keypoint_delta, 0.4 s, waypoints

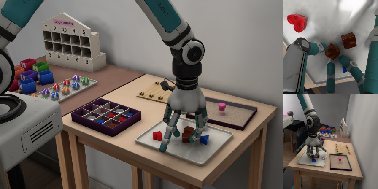R 104 582 986, 0 100 0, 95 0 -33, 36, tips 0 -26 146, 110 -36 132, 15 21 147, -15 21 146, -113 -36 129. Camera 613, -2 42 91, 100 4 0

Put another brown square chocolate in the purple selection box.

R500502501511500493488499502t500506500i503499497m497496499r503496500l500500500
